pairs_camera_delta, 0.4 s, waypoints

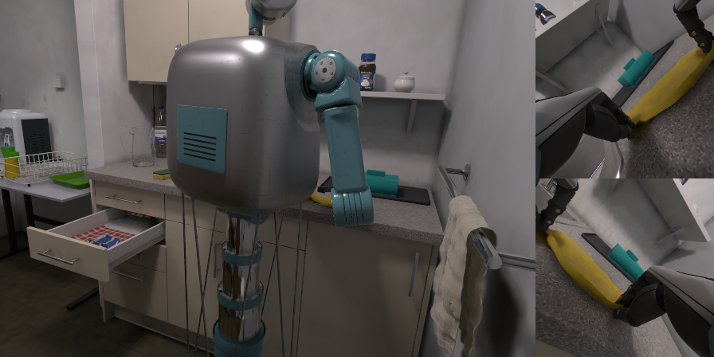R 319 104 1212, 20 81 55, 49 -57 66, 0, tips 14 34 125, 21 48 125, 3 48 126. L 159 64 1332, 22 81 54, -66 53 -54, 0, tips 14 -41 125, 21 -46 124, 4 -49 126. Base. Camera 706, 5 -97 -25

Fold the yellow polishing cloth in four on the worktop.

R: position x=-2 y=+3 z=-3 thumb thumb_x=+4 thumb_y=+24 thumb_z=-9 index index_x=-1 index_y=-13 index_z=-6 middle middle_x=+2 middle_y=-9 middle_z=-5 | L: position x=-3 y=+4 z=-3 rotation rx=-0.1 ry=-0.1 rz=+0.1 thumb thumb_x=+4 thumb_y=-24 thumb_z=-10 index index_x=-2 index_y=+13 index_z=-6 middle middle_x=+1 middle_y=+8 middle_z=-4 | base forward=+0 left=+0 turn_left=+0.0
